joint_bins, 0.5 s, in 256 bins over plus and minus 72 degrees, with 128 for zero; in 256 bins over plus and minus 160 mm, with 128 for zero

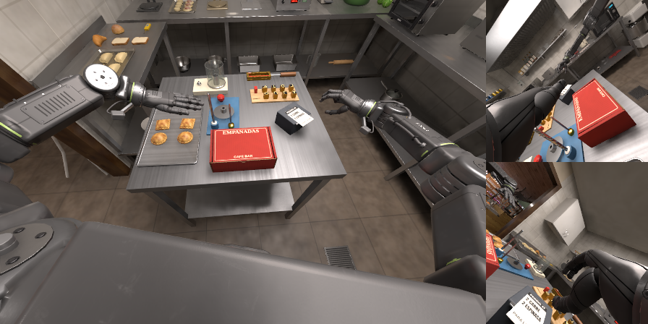R joints 69 40 -82 45 -4 54 75, 683 -218 185, 38 62 -68, 35 58 73, 39, tips 13 13 104, 20 66 105, 6 65 105, -8 33 56, -18 33 50. L joints 58 76 -60 100 127 -55 -60, 488 282 218, 11 -27 -96, -37 88 -29, 24, tips 46 -87 62, 22 -119 83, 3 -129 86, -15 -122 82, -33 -102 73. Torso joints 822. Base. Head 9 58. Camera 123 12 598, 52 9 -85, 16 -99 0

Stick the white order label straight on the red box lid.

129 128 128 128 128 128 128 126 128 128 128 128 128 128 128 128 128 128 128 128 128 128 128 129 128 127 128 128 128 128 77 128 128 128 128 128 128 128 128 128 128 128 128 128 130 130 99 128 128 128 128 128
